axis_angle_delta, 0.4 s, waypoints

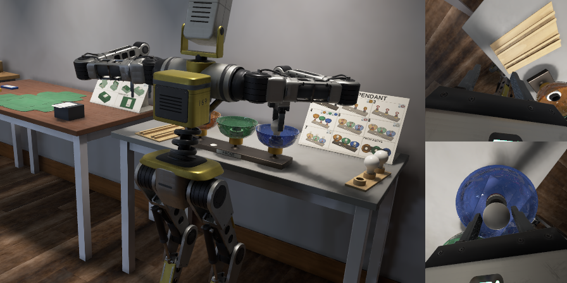R 332 -183 159, 0 0 -100, -75 -66 0, 64. L 250 469 197, 0 0 -100, 60 -80 0, 66. Base. Camera -1179 -831 599, 81 51 -30, 54 -84 5

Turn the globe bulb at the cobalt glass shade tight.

right position: 0.0 0.0 0.0; rotation: 0.00 0.00 1.00 30.1; gripper: 5.1
left position: 0.0 0.0 0.0
